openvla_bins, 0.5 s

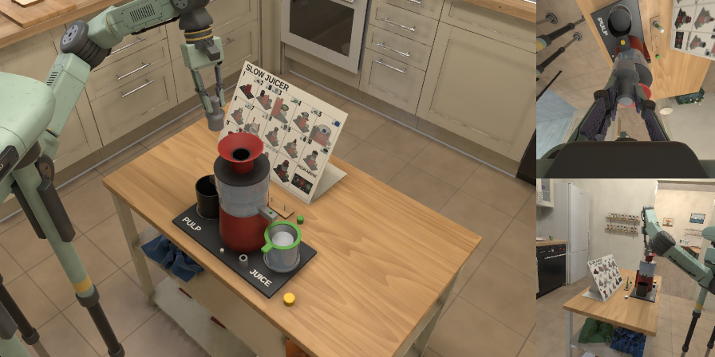R -132 -187 1185, 17 88 44, 87 -34 35, 25. Base. Camera 1100, -1 -72 -70

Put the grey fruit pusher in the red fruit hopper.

171 157 83 127 90 90 40 128 128 128
